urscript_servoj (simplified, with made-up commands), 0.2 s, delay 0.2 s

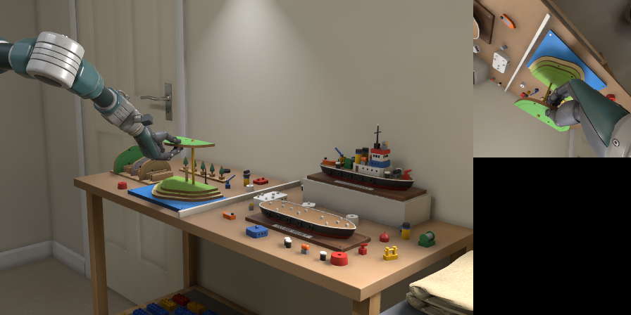R joints 65 92 -93 118 24 -35 -106, 514 -428 964, 99 -14 -7, -7 1 -100, 1, tips 15 40 124, 24 56 125, 6 56 125, -10 43 56, -22 42 51. Torso joints 728. Base. Camera -659 -1551 1279, 77 60 -21, 61 -79 0
servoj([1.1374, 1.6029, -1.6265, 2.0585, 0.4108, -0.6068, -1.8559])
rq_move(252)
set_thumb([0.015, 0.040, 0.124])
set_index([0.024, 0.056, 0.125])
set_middle([0.006, 0.056, 0.125])
set_ring([-0.010, 0.043, 0.056])
set_little([-0.022, 0.042, 0.051])
set_torso([0.728])
set_base([0.000, 0.000, 0.0000])

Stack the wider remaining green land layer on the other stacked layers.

servoj([1.1757, 1.5713, -1.5458, 2.0069, 0.8694, -0.7419, -2.2210])
rq_move(255)
set_thumb([0.018, 0.062, 0.115])
set_index([0.021, 0.042, 0.119])
set_middle([0.005, 0.043, 0.118])
set_ring([-0.010, 0.043, 0.055])
set_little([-0.021, 0.042, 0.051])
